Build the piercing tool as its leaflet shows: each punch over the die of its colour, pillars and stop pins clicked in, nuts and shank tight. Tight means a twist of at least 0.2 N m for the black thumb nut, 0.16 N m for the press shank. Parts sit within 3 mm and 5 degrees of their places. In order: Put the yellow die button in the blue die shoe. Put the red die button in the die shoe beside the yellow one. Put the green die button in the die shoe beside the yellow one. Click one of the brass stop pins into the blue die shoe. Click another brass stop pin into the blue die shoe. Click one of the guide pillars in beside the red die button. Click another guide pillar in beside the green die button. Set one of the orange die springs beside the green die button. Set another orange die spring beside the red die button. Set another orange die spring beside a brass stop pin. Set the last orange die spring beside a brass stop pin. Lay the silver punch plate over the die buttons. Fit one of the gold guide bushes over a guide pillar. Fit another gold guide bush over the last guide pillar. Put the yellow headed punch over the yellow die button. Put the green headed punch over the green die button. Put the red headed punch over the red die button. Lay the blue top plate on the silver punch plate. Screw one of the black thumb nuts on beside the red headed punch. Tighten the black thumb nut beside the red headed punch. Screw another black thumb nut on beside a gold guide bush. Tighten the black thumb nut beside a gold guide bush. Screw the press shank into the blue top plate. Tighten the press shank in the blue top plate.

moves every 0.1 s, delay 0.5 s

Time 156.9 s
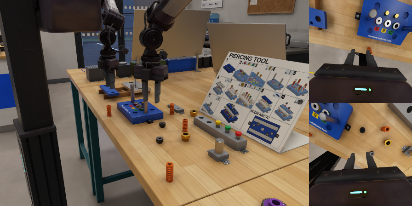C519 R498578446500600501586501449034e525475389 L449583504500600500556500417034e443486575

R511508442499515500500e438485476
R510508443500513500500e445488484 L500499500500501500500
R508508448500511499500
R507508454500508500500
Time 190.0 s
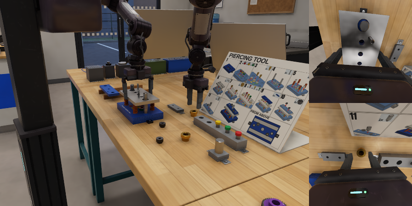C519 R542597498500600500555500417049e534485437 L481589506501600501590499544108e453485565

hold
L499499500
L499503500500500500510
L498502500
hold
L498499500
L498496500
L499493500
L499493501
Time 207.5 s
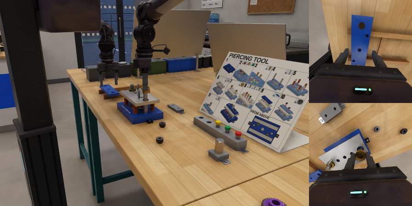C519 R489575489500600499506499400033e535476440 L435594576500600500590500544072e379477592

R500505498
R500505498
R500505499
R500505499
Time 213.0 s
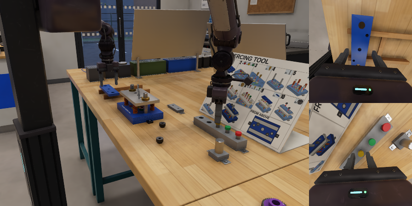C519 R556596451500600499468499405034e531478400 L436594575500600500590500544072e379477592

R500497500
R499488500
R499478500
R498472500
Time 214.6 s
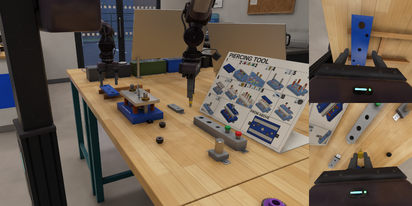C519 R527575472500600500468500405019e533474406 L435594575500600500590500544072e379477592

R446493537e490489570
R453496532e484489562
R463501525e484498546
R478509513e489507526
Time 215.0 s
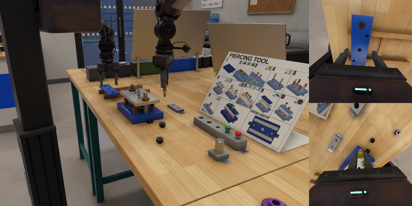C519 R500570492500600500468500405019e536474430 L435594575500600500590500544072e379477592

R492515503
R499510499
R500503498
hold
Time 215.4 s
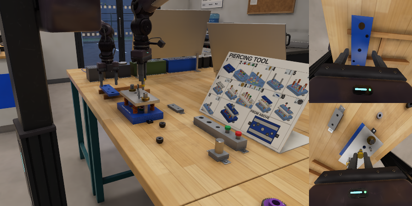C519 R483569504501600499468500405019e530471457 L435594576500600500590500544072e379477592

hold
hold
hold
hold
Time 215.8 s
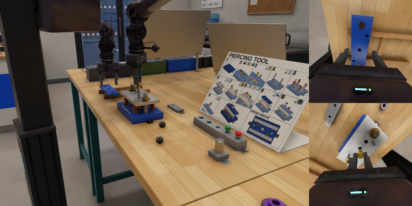C519 R481573505500600500468500405019e529474460 L436594575500600500590500543072e379477592

hold
hold
hold
R500499498
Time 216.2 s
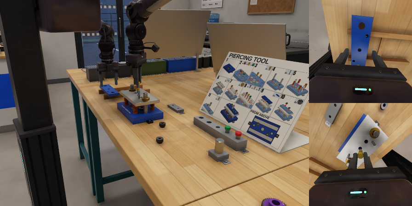C519 R480573506500600500468500405019e529474460 L435594576500600500590500544072e379477592

hold
hold
R500500498
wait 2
R501501499501500500500
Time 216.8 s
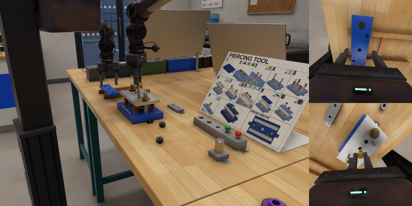C519 R481574505500600500468500405019e529474460 L435594576500600500590500544072e379477592

R501504499502500500500
R501505499
R500505498501500501500
R500505498
R500505498
R499505499
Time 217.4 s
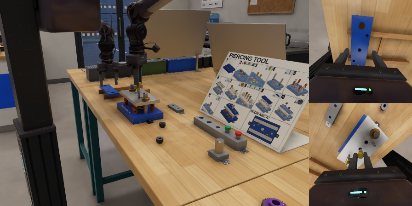C519 R481575506500600501468501405019e529474459 L435594576500600500590500544072e379477592

R499505499
R500505499
R500505499
R500505498
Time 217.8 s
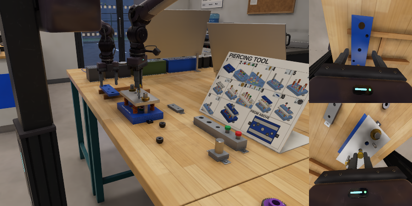C519 R481577505499600502468501405019e530476458 L435594575500600500590500544072e379477592

R500505498
R500505497
R500505498500500499500
R501505498
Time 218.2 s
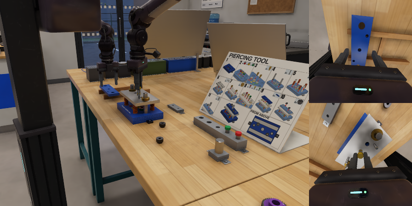C519 R481580506499600502468501405019e529478459 L435594576500600500590500544072e379477592

R501505498
R501505498
R501505498
R501505498
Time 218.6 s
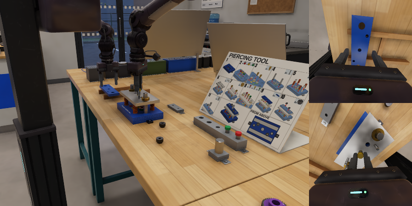C519 R481582506499600502468502405019e529479459 L435594576500600500590500544072e379477592

R501505498500500500510
hold
hold
hold
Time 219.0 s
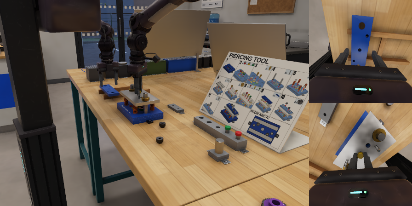C519 R481584506499600502468502405019e529481459 L435594576500600500590500544072e379477592

hold
hold
hold
R499498499
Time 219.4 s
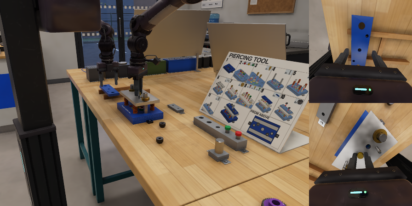C519 R481586505499600502468502405029e529481459 L435594575500600500590500544072e379477592

R499489498499500500500
R501480497498500500505
R508477495499497500500e505480494
R517479491500492500500e507479486
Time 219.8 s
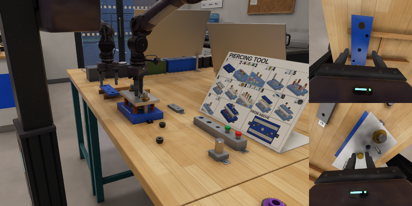C519 R481586506499600502468502405029e529481459 L435594576500600500590500544072e379477592

R530484484500486500500
R540490477500480500500
R543496473500476500500
R541500473499474500500
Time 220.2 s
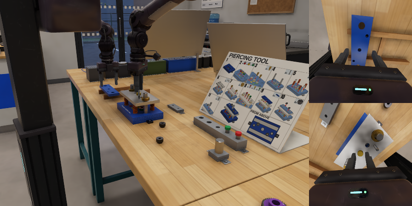C519 R483579505499600501470500405031e530476458 L435594576500600500590500544072e379477592

R538501473499473500500
R536502474500472499500
R534503473501471499500e501497464
R534504473500471500500e500505461
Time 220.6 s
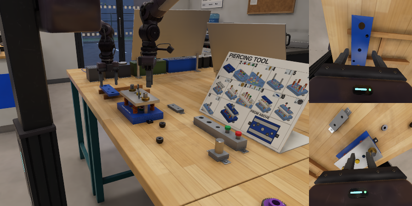C519 R498574496499600500497500400034e535469442 L435594575500600500590500544072e379478592

R534504472500471500500e498511464
R533505471500471500500e496511465 Le500503500
R533505471500471499500e495506470
R532505471500471499500e493506470
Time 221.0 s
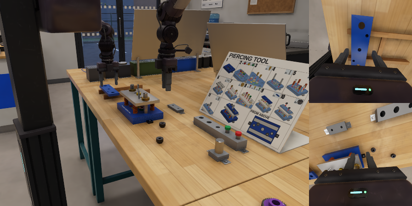C519 R515575485500600500539500408034e536466426 L435594576500600500590500544072e379477592

R533505470500472499500e493505474
R533507467500473500500e492504475
R534506466500474500500e491505476 Le502501500
R533507465500475500500
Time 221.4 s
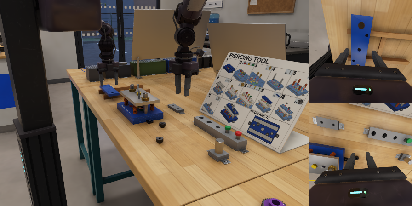C519 R531578471500600499578500437034e534469410 L436593575500600500590500544072e379478592

R530508466500479500500
R526508469500485499500
R523508472500491499500e493506489
R519509474
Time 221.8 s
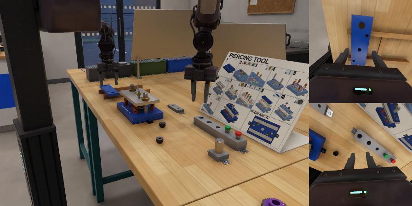C519 R545580459500600500595500468034e530471398 L436594575500600500590500544072e378478592

R513511479500499500500
R508512486
R503508493
hold
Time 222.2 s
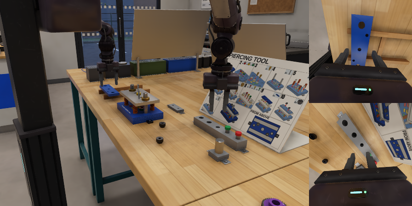C519 R557584445500600500600500492034e527473391 L436594575500600500590500544072e378478592

hold
hold
hold
R499500500
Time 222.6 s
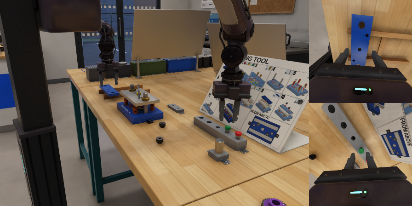C519 R561589439500600500600500493034e526475390 L436594575500600500590500544072e378478592

R498500501
hold
hold
hold
R500506501
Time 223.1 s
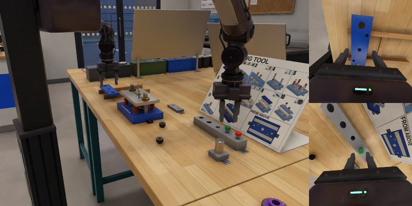C519 R561589439500600500600500493034e526475390 L435594575500600500590500544072e378478592

R501513503
R501516502
R500514500500500500473
R499508499
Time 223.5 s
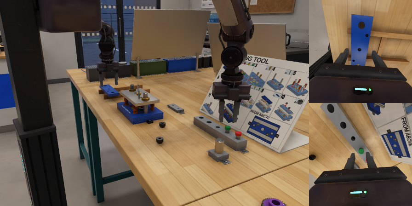C519 R561589439500600500600500493034e526475390 L436594575500600500590500544072e378478592

R499502499
hold
hold
R499499500
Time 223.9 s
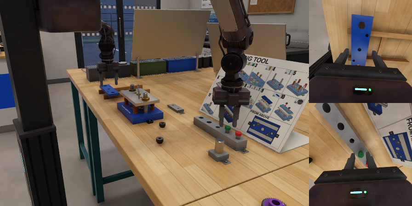C519 R562596440500600500600500493034e528477394 L436594575500600500590500544072e378478592

R499498500
R499489500
R499480500
R499473500
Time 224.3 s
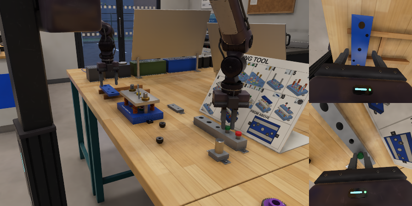C519 R562597440500600500600500493019e528478394 L435594575500600500590500544072e378478592

R497471501
R491475510
R482480522
R472482534
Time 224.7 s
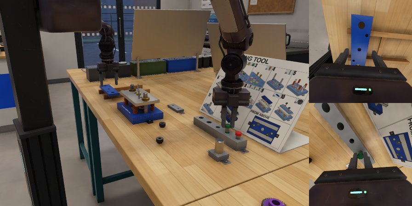C519 R562592440500600500600500493019e527476392 L436594575500600500590500544072e378478592

R462483541
R456484543e511496521
R453485541e513495526
R452486540e514496530
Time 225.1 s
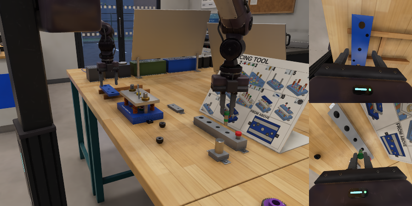C519 R557581446500600500600500493019e526473390 L436594575500600500590500544072e378478592

R450487538e513499535
R450487538e513500539
R449489536e511501544
R447489534e508501549
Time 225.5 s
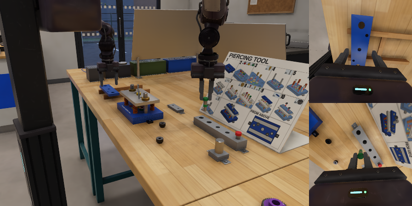C519 R538574465501600500600499493019e530472398 L435594575500600500590500544072e379478592

R445490532e504499553 Le502501500
R444492530e500492558 Le503499501
R446495527e495494559
R454502520e492503549
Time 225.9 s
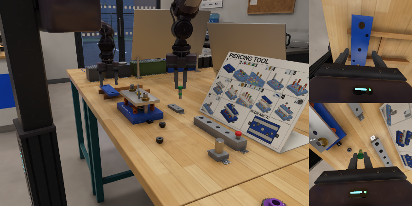C519 R515569482501600500600499493019e535471415 L436594575500600500590500544072e378478592

R465509513
R481515505
R494517500
R499511498
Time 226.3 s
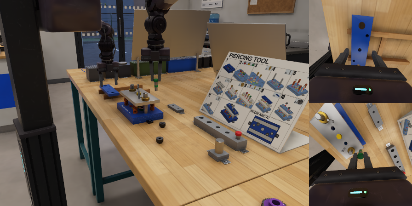C519 R495566494501600500600499493019e535470440 L435594576500600500590500544072e379478592

hold
hold
hold
hold
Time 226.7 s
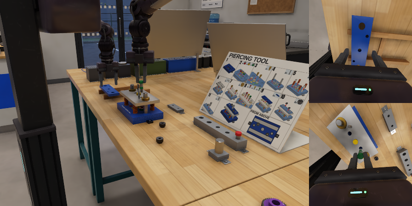C519 R485572498500600499600500493019e533475451 L435594576500600500590500544072e379478592

hold
R501500498
hold
hold
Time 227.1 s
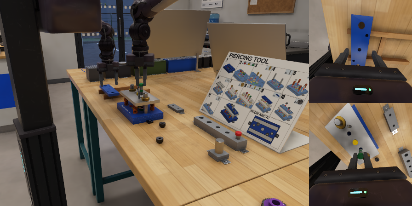C519 R485573498500600500600500493019e533475451 L435594576500600500590500544072e378478592

R500501499
R500504499
R500505499
R500505499
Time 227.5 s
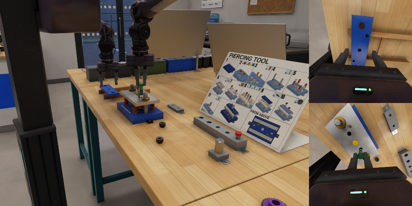C519 R485573498500600500600500493019e533475451 L435594576500600500590500544072e379478592

R500505498
R500505498
R500505498
R500505498
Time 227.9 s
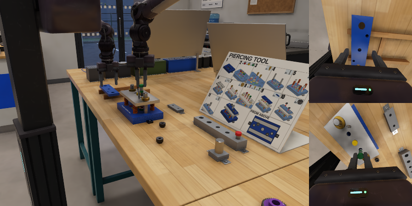C519 R485575498500600500600500493019e532476451 L435594576500600500590500544072e378478592

R499505499
R499505499
R500505499
R500504499
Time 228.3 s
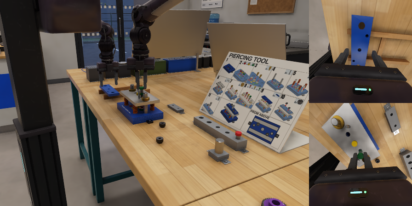C519 R485578498500600500600500493019e532478451 L435594576500600500590500544072e378478592

R500504498
R500505498
R500505498
R500505498
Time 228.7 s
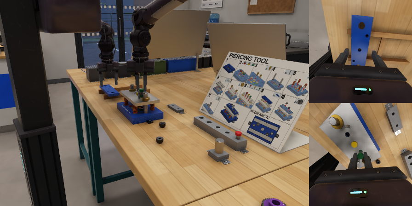C519 R485580498500600500600500493019e532479451 L435594576500600500590500544072e378478592

R500505499
R500505499
R500505499
R500505499501500500510
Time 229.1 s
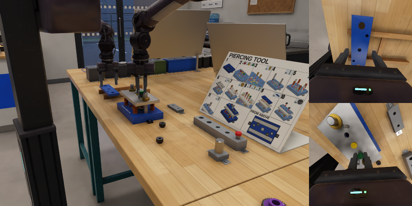C519 R485582498500600500600500493019e532481451 L435594576500600500590500544072e379478592

R500504499
hold
hold
hold
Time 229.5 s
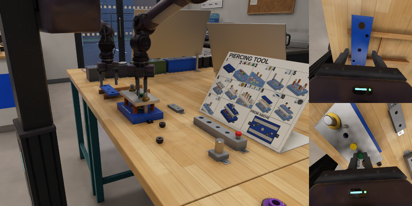C519 R485585498500600500600500493019e532482452 L435594576500600500590500544072e379478592

R499499498
hold
hold
hold
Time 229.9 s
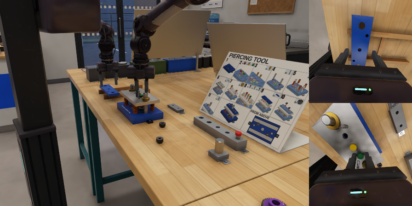C519 R485586498500600500600500493029e532483451 L435594575500600500590500544072e379478592

hold
hold
R501500498
hold
hold
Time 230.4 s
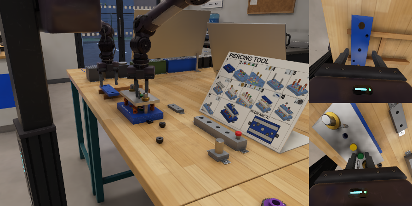C519 R485586498500600500600500493029e532483451 L435594576500600500590500544072e379478592

R500498499
R500490499
R503483499500500500505
R517484502
R534489504500501500500
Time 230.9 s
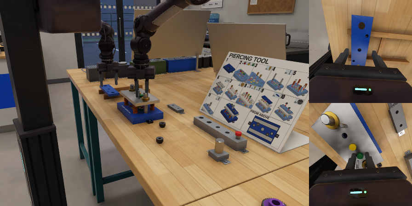C519 R485586498500600500600500493029e532483451 L435594576500600500590500544072e379478592

R551493498
R561497489500502500500e508485465
R563500477500502500500
R559501467500503500500
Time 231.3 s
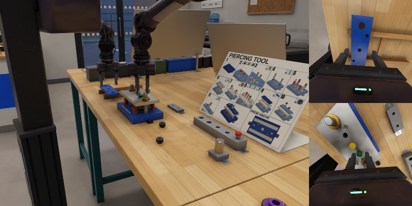C519 R488581498500600500600500493029e533479449 L435594576500600500590500544072e379478592

R554502458500503500500
R550502454500503500500
R545503449500503500500
R543504447500503499500
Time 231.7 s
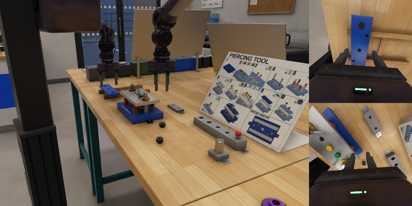C519 R517579492500600500599500490034e536473434 L436594576500600500590500544072e379478592

R540504445500503499500
R538504443500503500500
R536506441
R534506442500502500500e484506471
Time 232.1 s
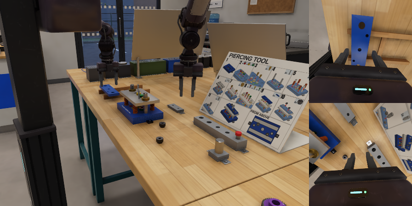C519 R538581472500600500599500485034e534471412 L435594575500600500590500544072e379478592

R532508445e486507477
R528510451e492506487
R520511467
R512512483
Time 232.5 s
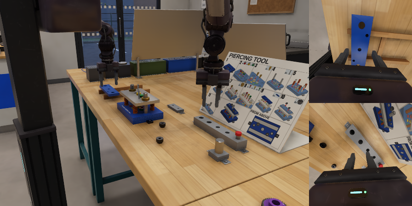C519 R555583447499600500598501481034e528472393 L435594575500600500590500544072e379478592

R505508494
hold
hold
hold
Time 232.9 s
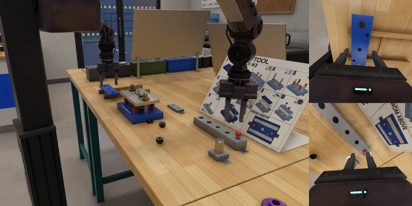C519 R566588428499600500598501480034e523474386 L436594575500600500590500544072e379478592

hold
hold
hold
hold
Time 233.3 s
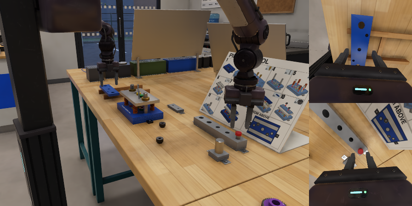C519 R567590428499600500598501480034e524475387 L436594575500600500590500544072e379478592

R498499501
hold
hold
hold
R499506501500501499500
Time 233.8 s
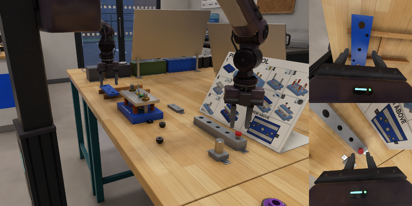C519 R567590428500600500598500480034e524475387 L436594575500600500590500544072e379478592

R500512502
R499515502
R499514501500500500473
R499508500
R499502499
